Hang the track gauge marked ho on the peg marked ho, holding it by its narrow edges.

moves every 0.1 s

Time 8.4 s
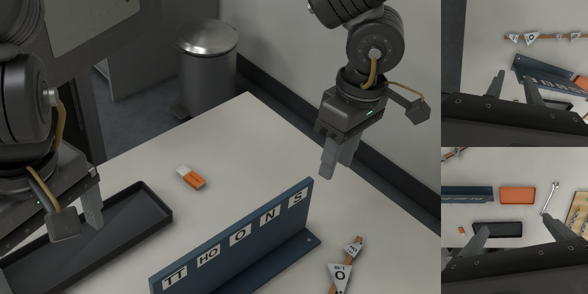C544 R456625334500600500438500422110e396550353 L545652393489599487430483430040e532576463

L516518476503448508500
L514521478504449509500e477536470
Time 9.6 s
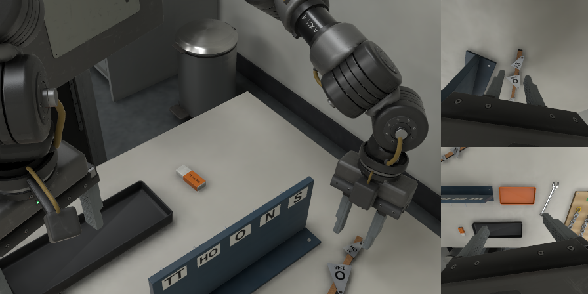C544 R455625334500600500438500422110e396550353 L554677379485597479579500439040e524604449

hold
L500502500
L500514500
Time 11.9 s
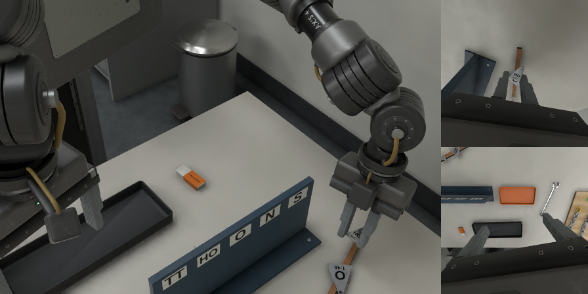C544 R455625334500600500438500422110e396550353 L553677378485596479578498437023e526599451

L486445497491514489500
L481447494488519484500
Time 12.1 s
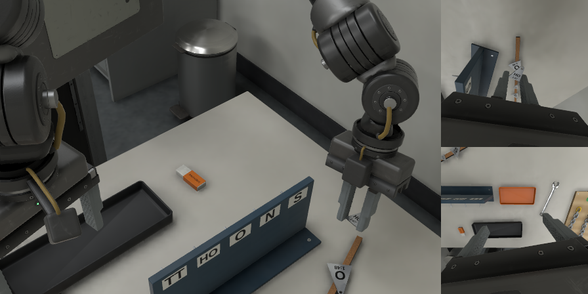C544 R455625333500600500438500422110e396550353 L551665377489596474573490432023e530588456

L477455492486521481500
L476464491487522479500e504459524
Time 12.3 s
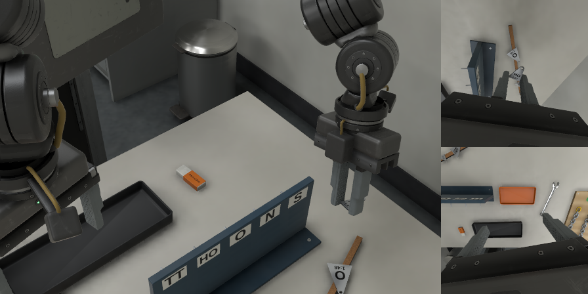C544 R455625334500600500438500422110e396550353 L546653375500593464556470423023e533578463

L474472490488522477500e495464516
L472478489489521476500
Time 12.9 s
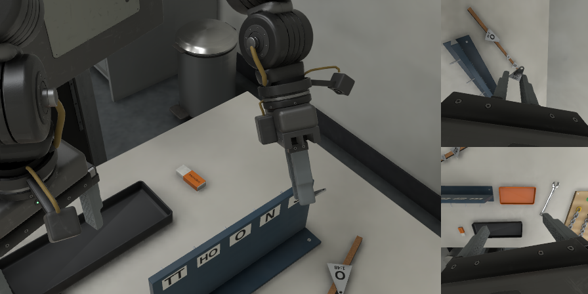C544 R455625334500600500438500422110e396550353 L530642369520580444507442419023e525564465

L493502497
hold
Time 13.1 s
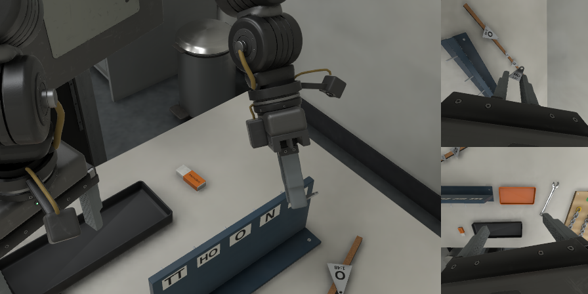C544 R455625334500600500438500422110e396550353 L527643367521579443504441420023e524564464

hold
hold
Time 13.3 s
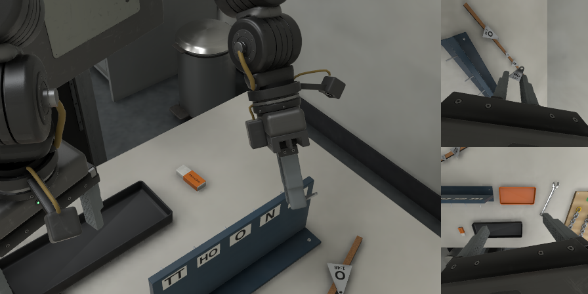C544 R455625334500600500438500422110e396550353 L527643367521579443504441420023e524564464

B499500500
B490500500
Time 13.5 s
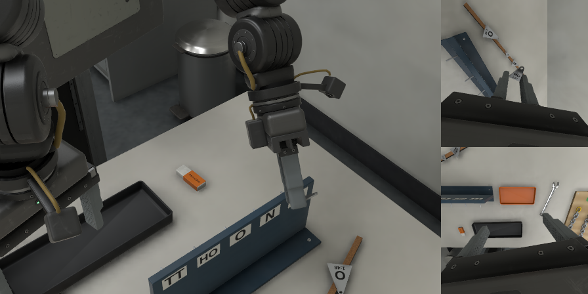C544 R455625334500600500438500422110e396550353 L527643368521579443504441420023e524564464

B475500500
B461500500
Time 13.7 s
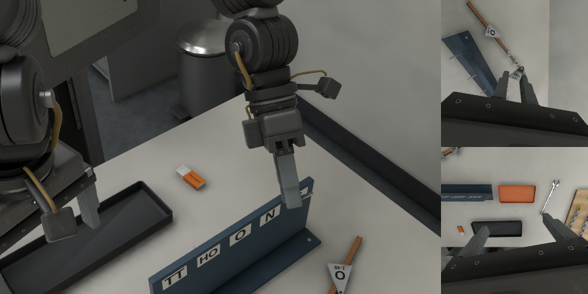C544 R453626335499600501438500422110e393550356 L524644369521580443505441419023e520564467

B453500500
B454500500
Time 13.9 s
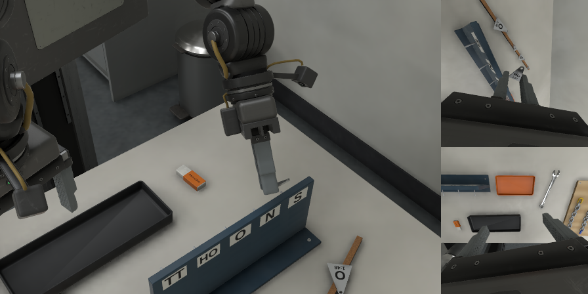C544 R444625343500600500438500422110e385550362 L515643376521579443504441419023e513564473

B463500500
B480500500
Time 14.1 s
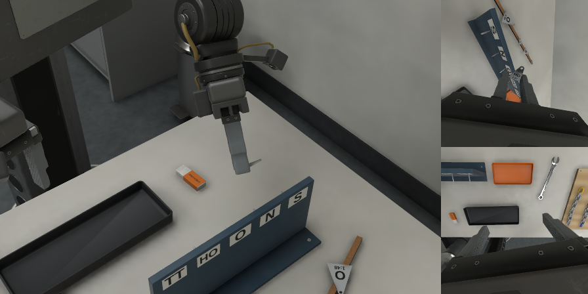C544 R436624349501600499438500422110e378550367 L507642383522579442504440420023e506564478

hold
hold
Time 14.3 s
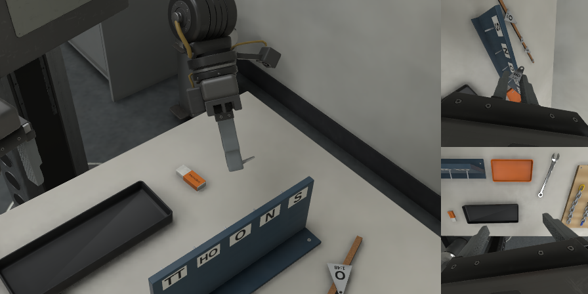C544 R436625349500600500438500422110e377550368 L507643383522579443504441420023e505564479

hold
hold
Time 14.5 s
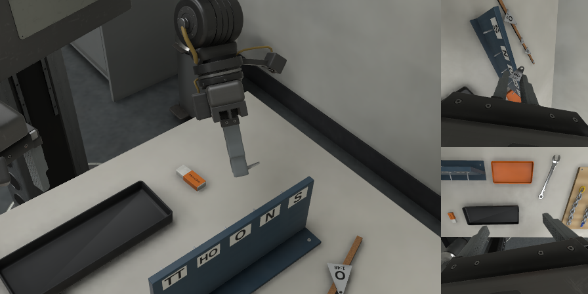C544 R437626348500600500438500422110e377550368 L508644382521579443504441419023e505564479

L497498502
L495503500499502496500
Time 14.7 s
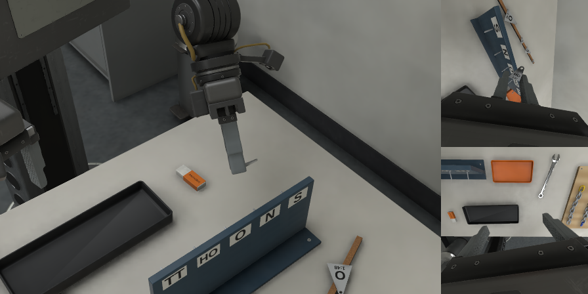C544 R436625349500600500438500422110e377550368 L507643383521579443504441420023e505564479

L490511497498506491500
L478521496497510483500e491512485
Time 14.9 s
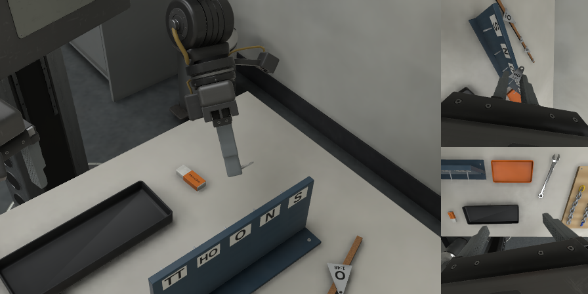C544 R436625349500600500438500422110e377550368 L506645382524577441498440420023e503564478

L465529496496514476500e488525476
L460533496496515472500e484535470
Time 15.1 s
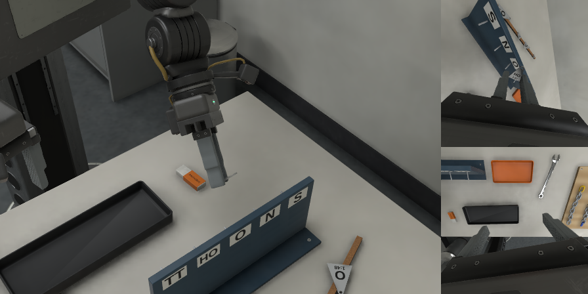C544 R436625349500600500438500422110e377550368 L499651382530571436480439423023e501569473

L461536496497514470500e478543466
L468536494498512469500e474549466
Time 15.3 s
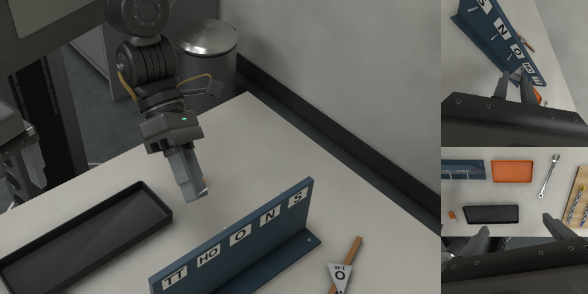C544 R436625349500600500438500422110e377550368 L493656381535565432464442426023e497577466

L474534492499512469500e476557469
L484526490500510471500e489562480
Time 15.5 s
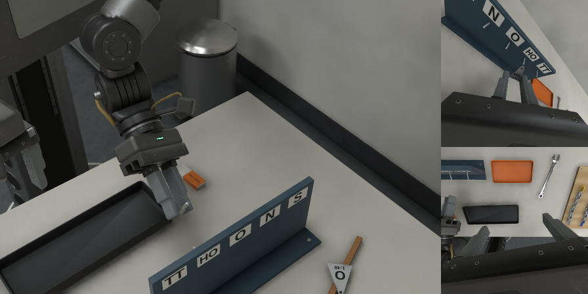C544 R436625349500600500438500422110e377550368 L485665379544553427442455432023e492588460

L494519490500507474500e498560490
L502512492500504481500e501543496
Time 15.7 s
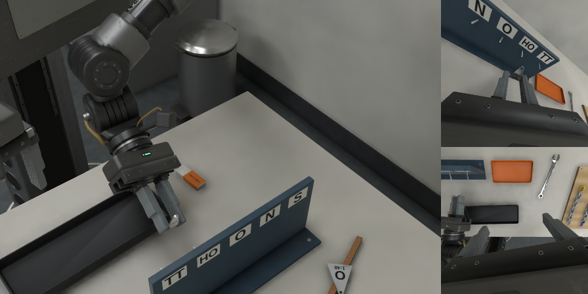C544 R436625349500600500438500422110e377550368 L483670377549544425431468436023e492601457

L505506494500502488500e501524500
L503502497500501494500
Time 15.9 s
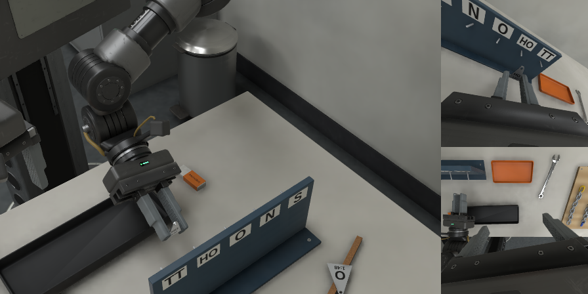C544 R436625349500600500438500422110e377550368 L484671375552539424427475437023e492607457

hold
hold
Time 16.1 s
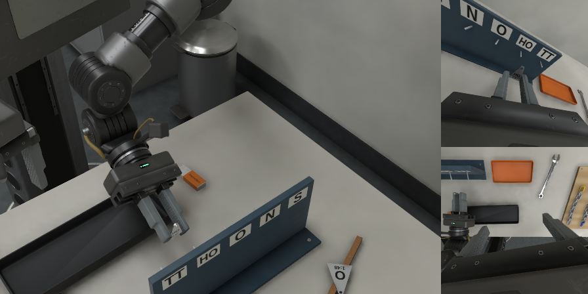C544 R436625349500600500438500422110e377550368 L484671375552538424426476437023e492607457

hold
L505502495500500501500e505502502
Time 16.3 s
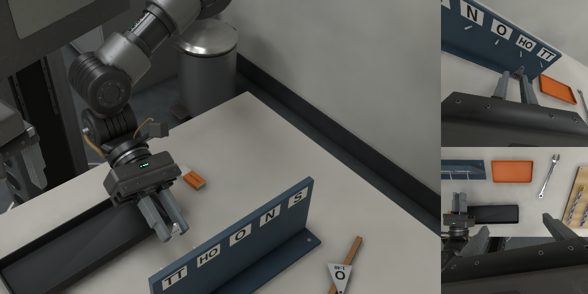C544 R436625349500600500438500422110e377550368 L484671375552538424426476437023e492607457

L510503489e510506503
L513504485500500501500e510507504
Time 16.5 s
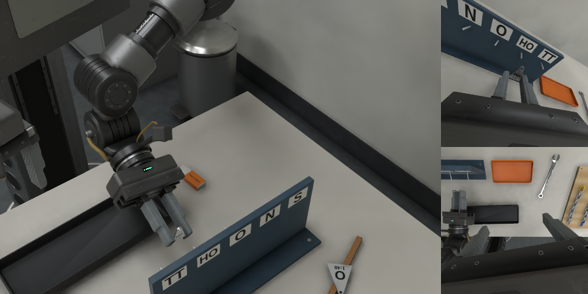C544 R436625349500600500438500422110e377550368 L486672373552539424426476437023e493609458

L513503485e509507504
L510502488e506506504
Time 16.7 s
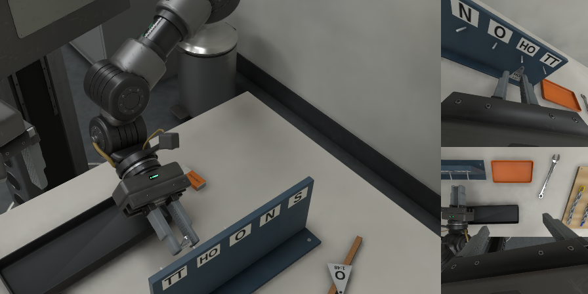C544 R436625349500600500438500422110e377550368 L489673370552539424427476437023e495610458

L506501493e505504502
L503500497e503503503
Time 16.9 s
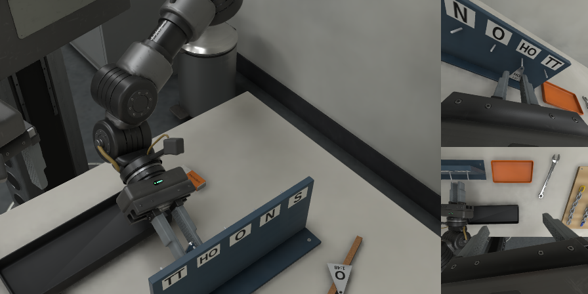C544 R436625349500600500438500422110e377550368 L490673368552539424427476437023e496611459

Le501500501
hold
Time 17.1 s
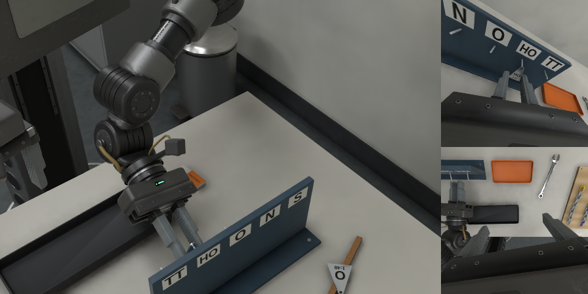C544 R436625349500600500438500422110e377550368 L491673368552539424427475437023e496612459

hold
L501500498
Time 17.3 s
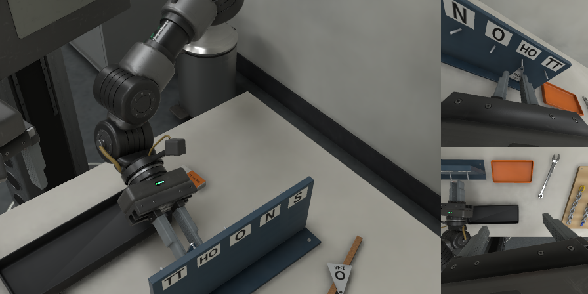C544 R436625349500600500438500422110e377550368 L491673368552539424426475437023e496611459

L503500495e503505501
L505500494e504506502
